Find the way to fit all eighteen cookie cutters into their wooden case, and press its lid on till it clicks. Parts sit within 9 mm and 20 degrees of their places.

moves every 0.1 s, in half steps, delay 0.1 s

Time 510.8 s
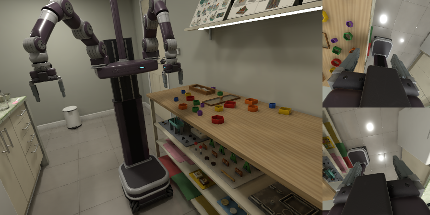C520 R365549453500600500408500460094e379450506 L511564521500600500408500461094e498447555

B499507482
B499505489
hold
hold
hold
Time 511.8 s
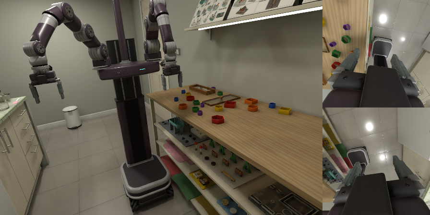C520 R362555456500600500407500462094e378455509 L511570520500600500407500463094e499453553

R501548503e499548496 L501548503e502548494
R501544503e501546498 L501544503e501544496
R501538503e500542500 L501538503e500542500
R501538504e500542500 L501540503e500544500
R501540504e500544500 L501542503e500544500
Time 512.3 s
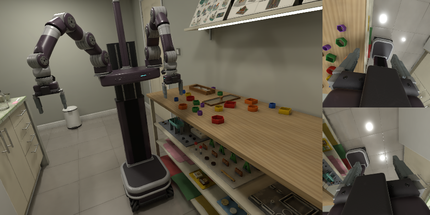C520 R362568456500600500407500462094e377467508 L511583520500600500407500463094e499464553

R501540503e500546500 L501542503e500544500
R501536503e501544503 L501536503e499542504
R501524503e501534504 L501524503e498532506
hold
hold
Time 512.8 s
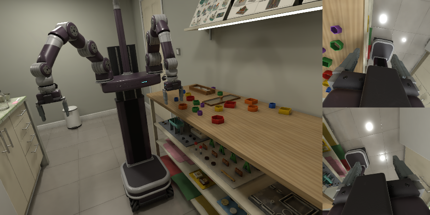C520 R362575456500600500407500462094e378476509 L511590520501600500407500463094e499473554

hold
hold
hold
L516502516500488500460
L532502531500474500460
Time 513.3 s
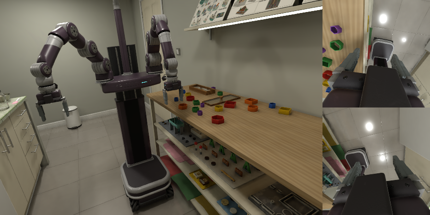C520 R362575456500600500407500462094e378476509 L512590521501600500408500461088e499473554

L545504542500464500464
L549504543500462500500
L550504546500460500500
L548502545500460500500
L549502543501462498500
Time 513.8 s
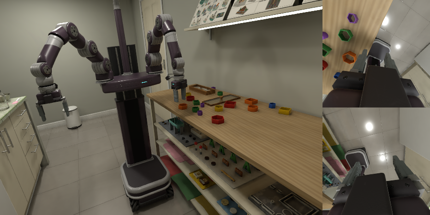C520 R362575456500600500407500462094e378476509 L525591533500600500429500430052e508472559

L550504546501462498500
L550504546501460498500
L548504545500460500500
L551502544500460500500
L551502544501460498500
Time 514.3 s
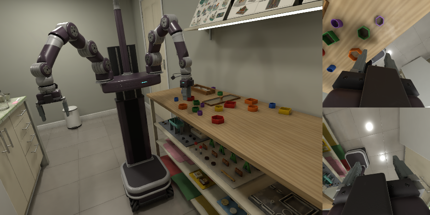C520 R362575456500600500407500462094e378476509 L536593543499600500455499411052e516473566

L551504544501462498500
L548504545501462498500
L548504545502460501500
L548504545502460501500
L551504544501462498500
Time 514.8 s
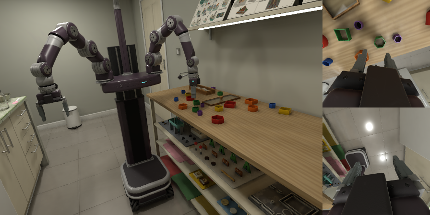C520 R362575456500600500407500462094e378476509 L549594554499600500489500401052e524474572

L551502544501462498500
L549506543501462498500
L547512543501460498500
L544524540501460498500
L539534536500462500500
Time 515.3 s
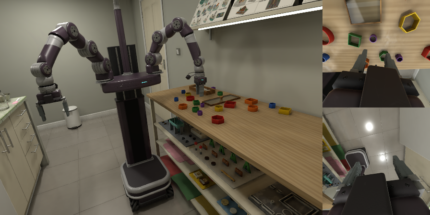C520 R362575456500600500407500462094e378476509 L561597565500600500524500403052e532478579

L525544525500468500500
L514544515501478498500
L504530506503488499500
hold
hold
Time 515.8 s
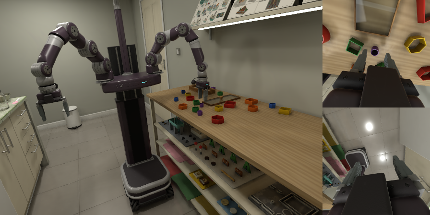C520 R363575456500600500407500462094e378476509 L565605568499600500540501408052e538485579

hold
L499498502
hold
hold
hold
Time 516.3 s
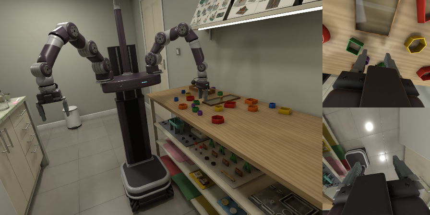C520 R362575456500600500407500462094e378476509 L565605568500600500540501408052e538485579

hold
L499498502
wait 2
L480498504
L456498507
L435498506
L429502506
L437522507
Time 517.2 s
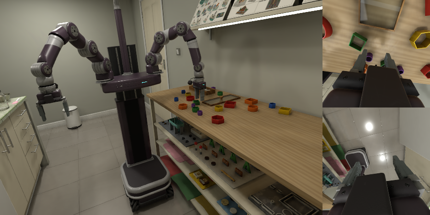C520 R362575456500600500407499462094e378476509 L554605569500600500540500408052e534482578

L456542507500500500488
L475548505
L493538502
L497522501
hold
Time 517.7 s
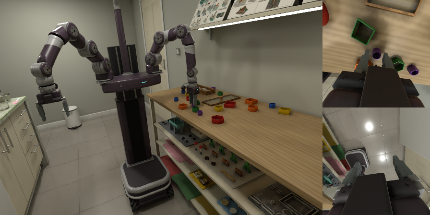C520 R363575456500600500407499462094e378476509 L548615569500600501540501408040e536489575

hold
L499498502498500499484
hold
hold
L501500503500500500495
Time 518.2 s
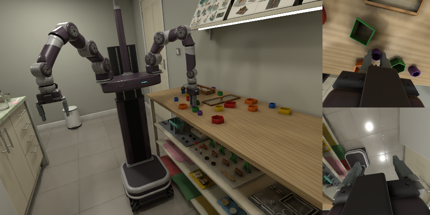C520 R362575456500600500407500462094e378476509 L547615569500600500540500408027e537489575

hold
L501498503
L499492502
L501468504
L503444511
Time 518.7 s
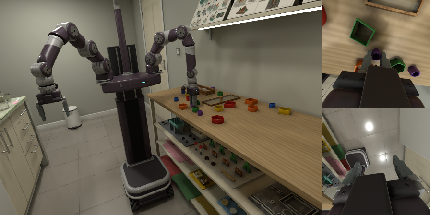C520 R363575456500600500407499462094e378476509 L548612569501600500540500408027e535487576

L507434542
L515440576
L521464602499498502500
L525484616
L527496618
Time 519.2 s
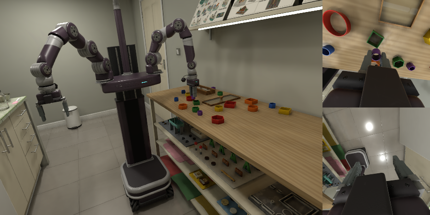C520 R362575456500600500407500462094e378476509 L551601585500600499541499409027e533477593

L526500620
L524500619
L524500619
L524500619
L526500620
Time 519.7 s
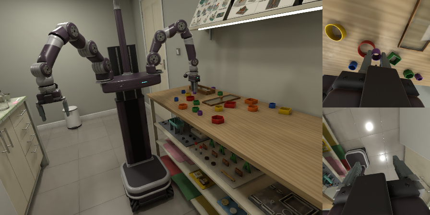C520 R362575456500600500407500462094e378476509 L558601615500600499541499409027e535478614

L526500620
L524500619
L524500619503498499500
L526500620
L527500618
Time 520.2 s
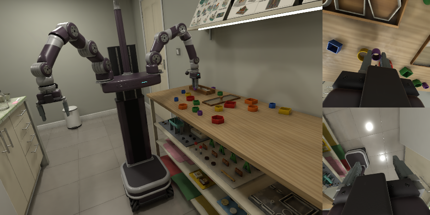C520 R363575456500600500407500462094e378476509 L566601649500600499541499409027e535484632

L525500618
L525500618
L527500618
L526502620
L523506615
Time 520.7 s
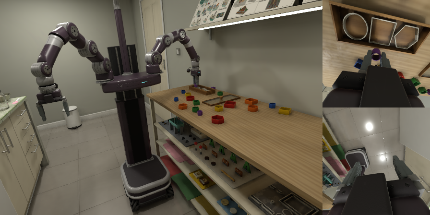C520 R363575456500600500407500462094e378476509 L572601676500600499542499409027e535495648

L519516595
L514522568
L507518536
hold
hold
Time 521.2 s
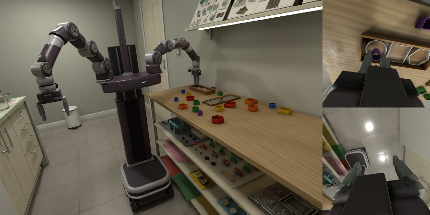C520 R363574456500600500407499462094e378476509 L576605694500600500542500409027e536506655

hold
hold
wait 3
L501498498
hold
hold
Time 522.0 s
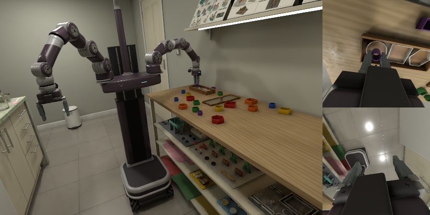C520 R363575456500600500407499462094e378476509 L576605694500600500542500409027e536506655

hold
L495498496
L494498494
L492500493
L494504494
L495514496
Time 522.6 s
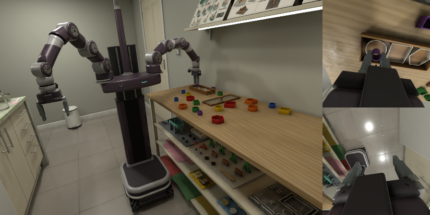C520 R363575456500600500407499462094e378476509 L575605692500600500542500409027e535505655

L499522497
L498530499
L498532499
L498524499
L500514500500500500515
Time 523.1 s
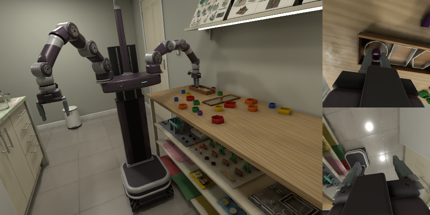C520 R363575456500600500407499462094e378476509 L574612692500600500542500409027e536510656

L500504500500500500504
L498500499
hold
L498496499
L498480499
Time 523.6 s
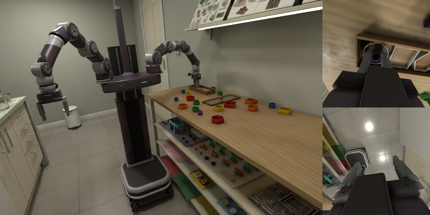C520 R363575456500600500407499462094e378476509 L574613692500600500542500409031e537511656

L496462494500496500500
L478458470500486500500
L457468439500474500528
L439480417500466500500
L430488405500462500500
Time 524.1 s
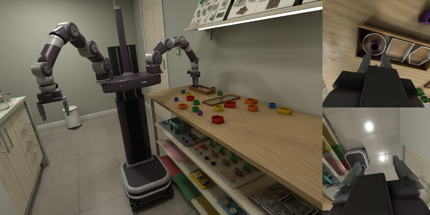C520 R363575456499600499407499462094e378476509 L569606684500600501553500415055e533496650

L429494401497460501500
L427498400497460501500
L427500400497460501500
L429498401499460502500
L429498401499462502500
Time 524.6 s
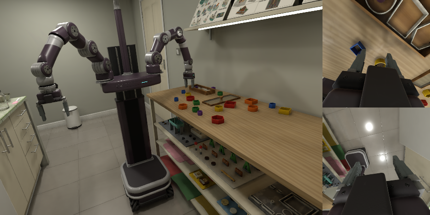C520 R363575456500600499407499462094e378476509 L551605659501600500579500438059e528483640

L429498401497462501500
L429500403497460501500
Re499500502 L429500403499460502500e506484462
L429500403499462502500e510488457
L430498405499462502500e508494450
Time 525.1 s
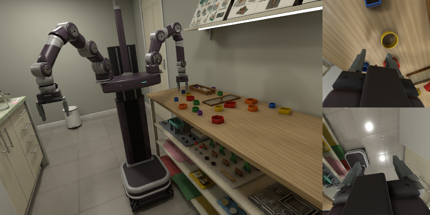C520 R362575456500600499407499462094e378476509 L532605633500600501595500469059e527478629

L443498418498470499500
L452498436498478499500
L471500465
L489500488497496501500
hold
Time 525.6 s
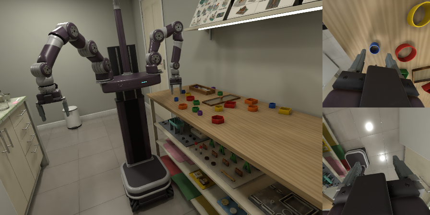C520 R362575456500600500407500462094e378476509 L521605617500600500599500489059e529478620

hold
hold
hold
L495522503
L492544506500500500489
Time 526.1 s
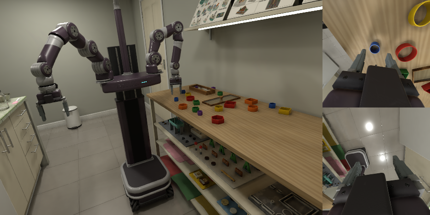C520 R362575456500600500407500462094e378476509 L521606617500600500599500489059e530480621

L492552506
L497544503
L500526500
L498508499
hold
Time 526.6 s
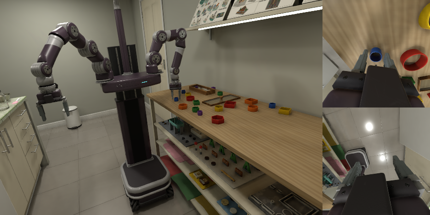C520 R363575456500600500407499462094e378476509 L520616618500600500599500489048e535491624

L499498502501500498483
hold
hold
hold
hold
